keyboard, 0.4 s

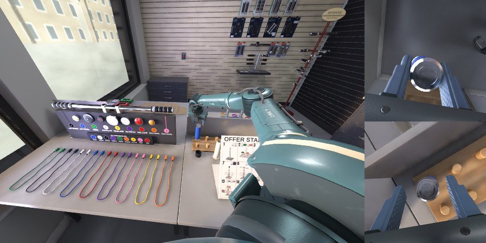R 111 459 674, 17 91 37, 92 -1 -40, 55. L -724 345 -37, 2 100 10, 99 -1 -11, 36. Base. Head -39 34. Camera 626, 0 56 83, 100 0 0

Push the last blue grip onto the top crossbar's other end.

R> d1 f39 L> x35
